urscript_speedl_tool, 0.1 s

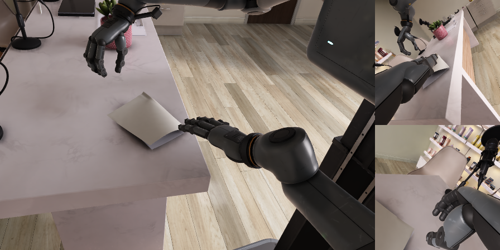R -179 373 699, 0 99 -17, -69 -12 -71, 33, tips 17 22 124, 26 71 125, 6 72 125, -15 72 121. L 107 456 466, -19 95 23, 61 30 -73, 28, tips 57 -103 74, 33 -143 96, 6 -153 101, -22 -144 97. Camera 1419, 6 62 79, 100 -9 0

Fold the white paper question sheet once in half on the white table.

speedl(in_tool([0.000, 0.000, 0.000, -0.01, -0.02, -0.01]), a=5) # right
rq_move(166) # right
set_thumb([0.000, 0.000, 0.000]) # right
set_index([0.000, 0.000, 0.000]) # right
set_middle([0.000, 0.000, 0.000]) # right
set_ring([0.000, 0.000, 0.000]) # right
speedl(in_tool([0.011, -0.187, 0.081, 0.02, -0.13, -0.09]), a=5) # left
rq_move(180) # left
set_thumb([0.000, 0.000, 0.000]) # left
set_index([0.000, 0.000, 0.000]) # left
set_middle([0.000, 0.000, 0.000]) # left
set_ring([0.000, 0.000, 0.000]) # left
